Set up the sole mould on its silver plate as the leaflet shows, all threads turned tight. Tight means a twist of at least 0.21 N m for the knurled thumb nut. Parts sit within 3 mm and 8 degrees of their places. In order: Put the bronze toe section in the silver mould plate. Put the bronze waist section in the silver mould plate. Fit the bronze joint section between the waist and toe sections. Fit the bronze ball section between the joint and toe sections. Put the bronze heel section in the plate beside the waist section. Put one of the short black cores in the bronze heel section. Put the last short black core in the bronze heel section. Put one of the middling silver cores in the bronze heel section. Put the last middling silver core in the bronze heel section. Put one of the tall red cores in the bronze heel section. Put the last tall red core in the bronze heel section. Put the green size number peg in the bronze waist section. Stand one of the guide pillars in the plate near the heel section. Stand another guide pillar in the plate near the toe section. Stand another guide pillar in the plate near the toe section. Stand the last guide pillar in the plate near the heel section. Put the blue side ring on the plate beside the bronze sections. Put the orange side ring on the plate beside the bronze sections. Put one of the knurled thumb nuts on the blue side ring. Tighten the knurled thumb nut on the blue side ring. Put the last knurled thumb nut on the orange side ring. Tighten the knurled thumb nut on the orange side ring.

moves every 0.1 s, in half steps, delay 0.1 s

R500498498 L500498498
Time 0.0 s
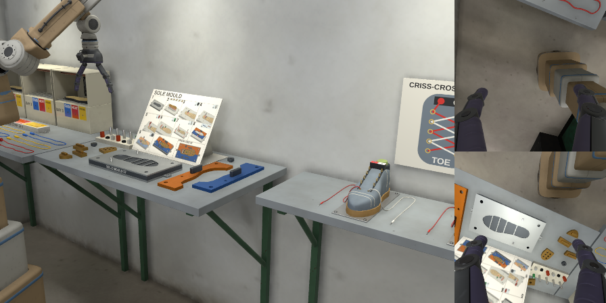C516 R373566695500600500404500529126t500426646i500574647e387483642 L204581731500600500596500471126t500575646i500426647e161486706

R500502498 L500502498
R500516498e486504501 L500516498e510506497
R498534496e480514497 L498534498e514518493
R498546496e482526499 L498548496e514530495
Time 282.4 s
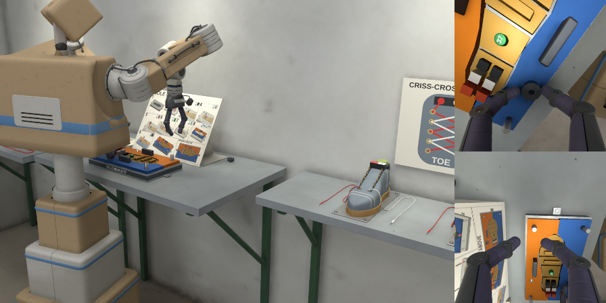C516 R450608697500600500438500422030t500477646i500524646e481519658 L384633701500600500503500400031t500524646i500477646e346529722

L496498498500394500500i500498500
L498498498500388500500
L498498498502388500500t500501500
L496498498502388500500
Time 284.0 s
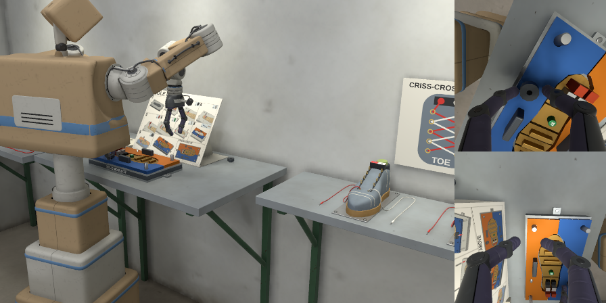C516 R450608697500600500438500422030t500477646i500524646e481519658 L384633701500600500491500600034t500526646i500475646e344540726

L498498498500430498500
hold
L498496498500496500500
hold
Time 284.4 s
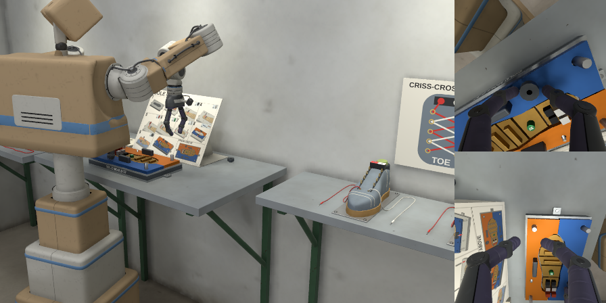C516 R450608697500600500438500422030t500477646i500524646e481519658 L384633701500600500461500592034t500526646i500475646e344541727

Lt500495500i500504500
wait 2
Li500500501
Lt500493498i500511497
Lt500485494i500522491
L498498500500508500500t500479491i500531486
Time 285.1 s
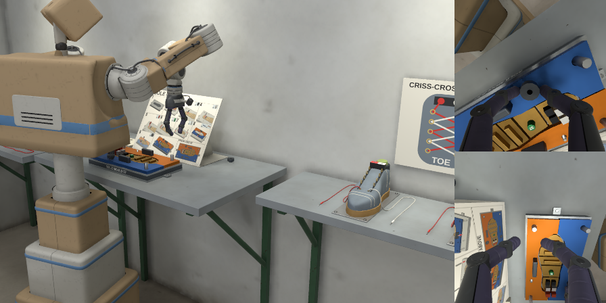C516 R450608697500600500438500422030t500477646i500524646e481519658 L384633701500600500461500592026t500521646i500478646e344541727

L496498500500546500500
L496498498500588500500t500479491i500530486e502476494
L496498498500612500500
L496496500500614500500t500480492
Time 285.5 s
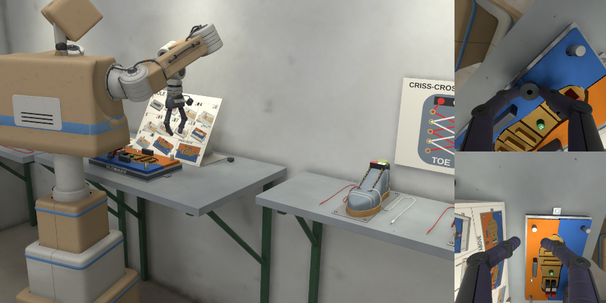C516 R450608697500600500438500422030t500477646i500524646e481519658 L384634701500600500492500600023t500519645i500479646e344539726

L496496500500614500500
L496498500502614500500
L496496500502616502500
L496496500500616502500
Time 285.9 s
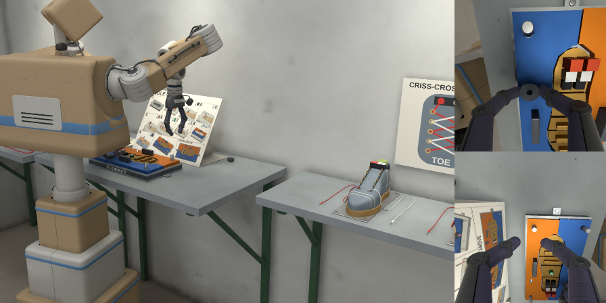C516 R450608697500600500438500422030t500477646i500524646e481519658 L384634701501600500568500573023t500519645i500480646e345535725

L496498500500616500500e503472488
L496498500500618500500
L496496500500616500500
L496496502500614500500e502490494
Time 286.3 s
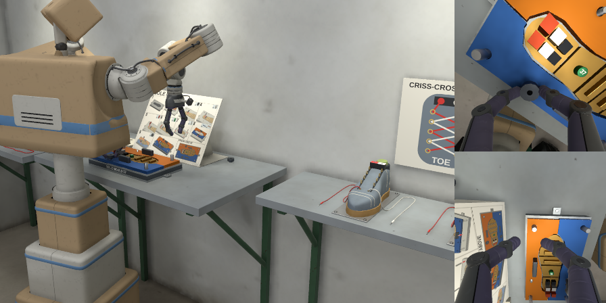C516 R450608697500600500438500422030t500477646i500524646e481519658 L384634700500600500600500498023t500519645i500480646e346529722

L496498502500614500500e500498498
L496498502502614500500e498500502
L496496502502616500500e500502500
L496498502500616502500e500504502
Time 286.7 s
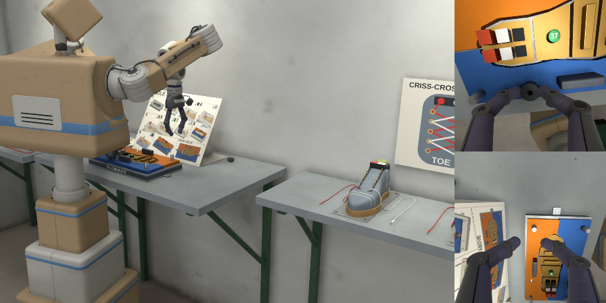C516 R450608697500600500438500422030t500477646i500524646e481519658 L384634700501600500557499418023t500520646i500480646e346528721

L496498502500614502500e502502500
L496496502500606500500e502500498
L498498502502568500500
L498498502502526500500
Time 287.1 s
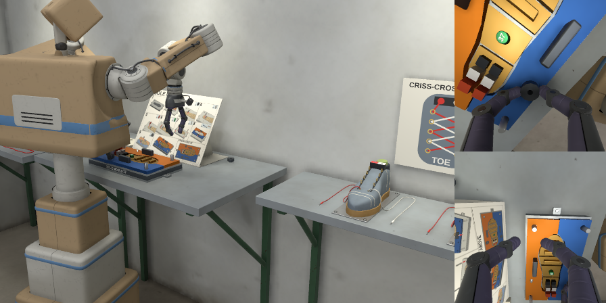C516 R450608697500600500438500422030t500477646i500524646e481519658 L384634700500600499490499401023t500520646i500480646e346528721

hold
hold
Lt500484494i500522491
Lt500495498i500508498
Lt500501500i500499500
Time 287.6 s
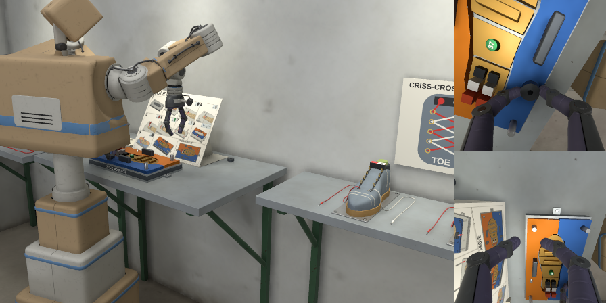C516 R450608697500600500438500422030t500477646i500524646e481519658 L384634700500600499478499402024t500520646i500480646e347528720

Lt500503500i500497500
Lt500503500i500496500
hold
L496498498i500499500
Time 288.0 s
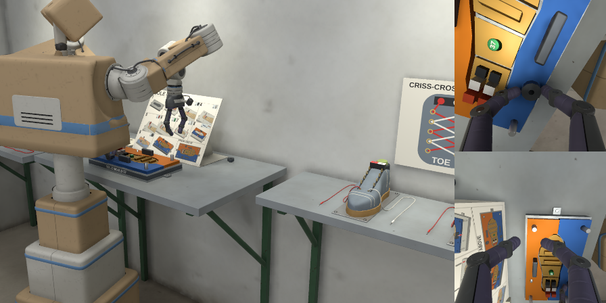C516 R450608697500600500438500422030t500477646i500524646e481519658 L384634701500600500479500402031t500525646i500477646e347528720

hold
L498496498500494500500
L498496498500458500500t500501500i500499500
L498498498500420498500
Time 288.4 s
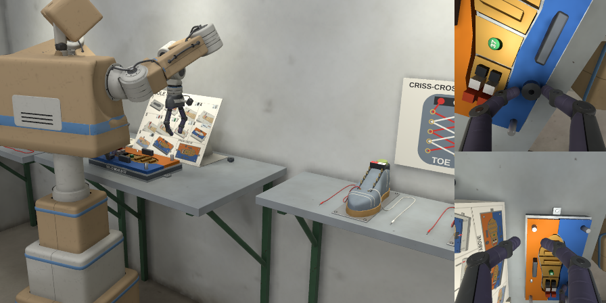C516 R450608697500600500438500422030t500477646i500524646e481519658 L384633701499600500483500401032t500525646i500477646e347528720

L498498498500400498500
L496498498500396498500i500499500
L498498498500396500500
L498498498500394500500
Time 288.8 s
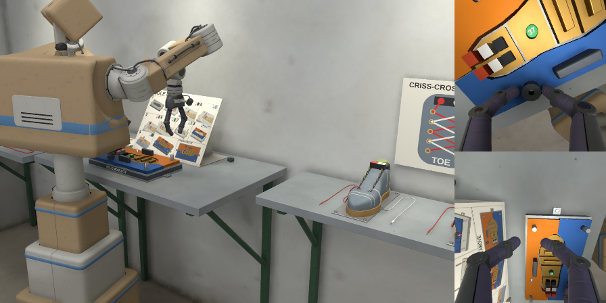C516 R450608697500600500438500422030t500477646i500524646e481519658 L384633701500600499560499420034t500526646i500475646e345533724

L498498498500396500500
L498498498502394498500
L498498498502394498500
L496498498500396500500
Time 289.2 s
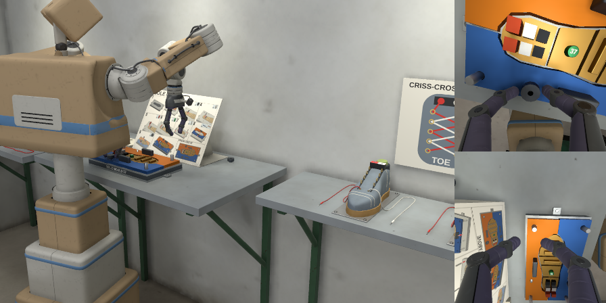C516 R450608697500600500438500422030t500477646i500524646e481519658 L384633701500600500596500473034t500526646i500475646e344536726

L498498498500394500500
L498498498500394500500e500512502
L498498498500396498500e502500498
L496498498500396498500
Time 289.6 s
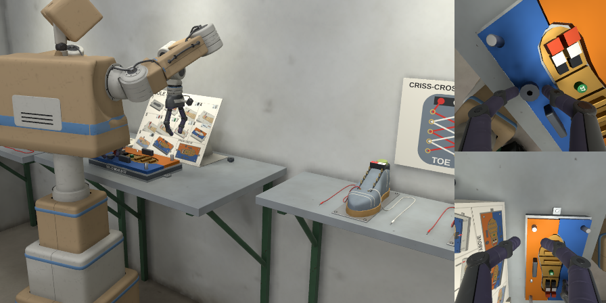C516 R450608697500600500438500422030t500477646i500524646e481519658 L384633701500600500588500548034t500526646i500475646e344540727

L496498498500396500500e502500498
L498498498500396500500e504498496
L498496498500396500500
L498496498500396498500e500494498
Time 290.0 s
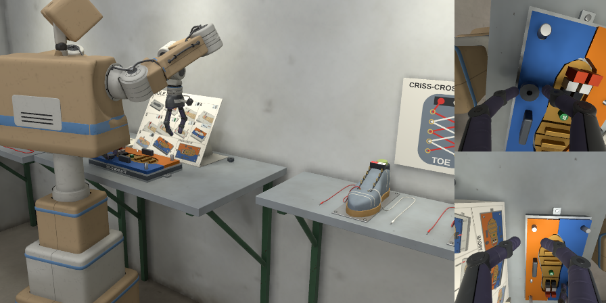C516 R450608697500600500438500422030t500477646i500524646e481519658 L384633701500600500531500595034t500526646i500475646e344540727

L496498500500394500500
L498498500500402500500
L498498498500436500500
hold
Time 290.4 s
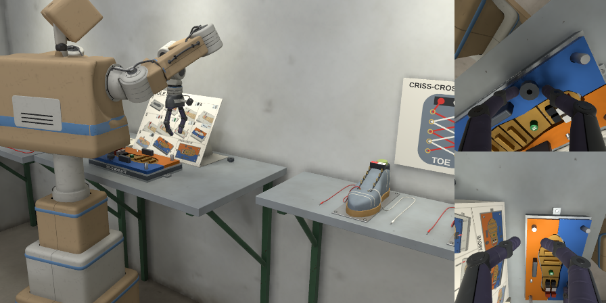C516 R450608697500600500438500422030t500477646i500524646e481519658 L384633701500600500462500592034t500526646i500475646e344541727

hold
hold
Lt500495500i500504500
hold
Li500504501
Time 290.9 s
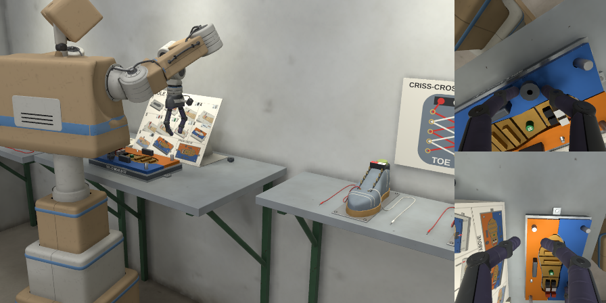C516 R450608697500600500438500422030t500477646i500524646e481519658 L384634701500600500458500591030t500523646i500477646e344542727

Lt500495500i500504500
Lt500495500i500499500
Lt500493498i500510497
Lt500486494i500522491
Lt500480490i500532485
L498498498500522500500
